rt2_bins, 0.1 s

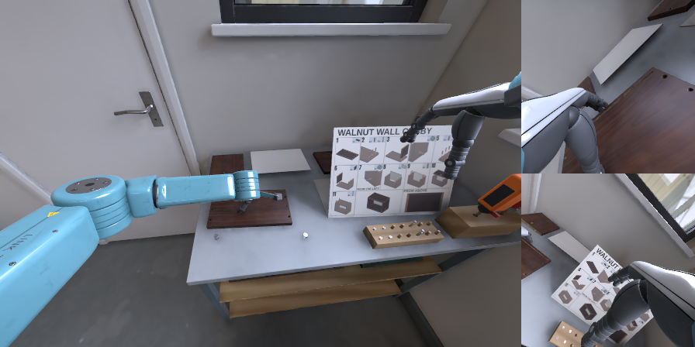R 463 -327 1099, 0 0 -100, 100 0 0, 96, tips 15 -12 123, 21 106 124, 4 106 125. L 586 38 798, 2 2 -100, -99 -12 -3, 92, tips -25 0 112, 22 -108 123, 5 -106 128. Base. Head 0 42. Camera 181 0 1297, 74 0 -67, 0 -100 0

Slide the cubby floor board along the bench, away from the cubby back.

0 128 128 128 128 128 128 0 128 128 128 128 128 128 128 128 128 129 128 135 128 128 128 26 128 128 128 128 128 128 128 128 128 128 128 128 128 128
